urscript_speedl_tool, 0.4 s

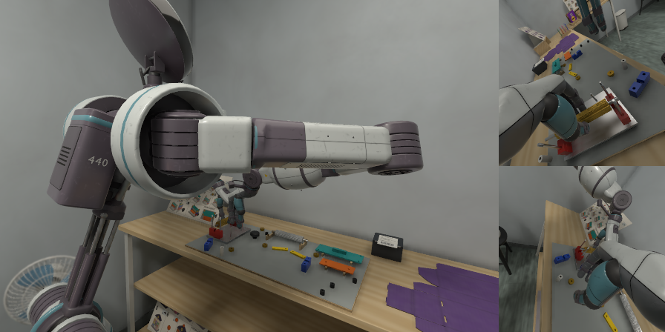R -37 374 990, 0 100 0, -44 0 90, 29, tips 21 33 153, 30 83 155, 6 82 154. L -101 461 1255, 1 100 1, -84 0 54, 23, tips 22 -37 153, 30 -80 154, 6 -81 155. Camera 550, 1 14 99, 100 -4 0

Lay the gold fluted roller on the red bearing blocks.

speedl(in_tool([0.000, 0.000, 0.000, 0.00, 0.00, 0.00]), a=5) # right
rq_move(192) # right
set_thumb([0.000, 0.000, 0.000]) # right
set_index([0.000, 0.000, 0.000]) # right
set_middle([0.000, 0.000, 0.000]) # right
speedl(in_tool([0.000, 0.000, 0.021, 0.00, 0.00, 0.00]), a=5) # left
rq_move(237) # left
set_thumb([0.000, 0.000, 0.000]) # left
set_index([0.000, 0.000, 0.000]) # left
set_middle([0.000, 0.000, 0.000]) # left
